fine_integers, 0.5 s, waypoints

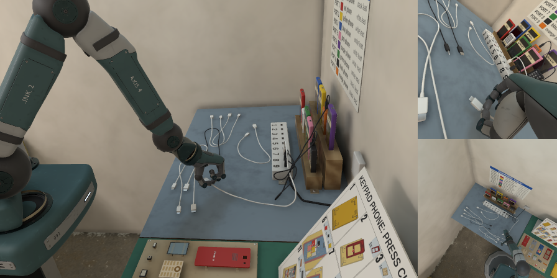R 427 300 33, 4 -3 -100, 75 66 1, 0, tips 18 35 106, 20 50 108, 7 44 67. Base. Camera 601 -485 606, -19 87 -46, 98 16 -11
42728,29953,3302,12662,28195,-229,0,1790,3529,10616,2011,4957,10750,671,4411,6650,0,0,0

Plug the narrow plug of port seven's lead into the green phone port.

47135,33648,7267,9128,27561,155,0,1878,4436,10114,2162,4051,10145,677,4408,6314,-2,0,-3
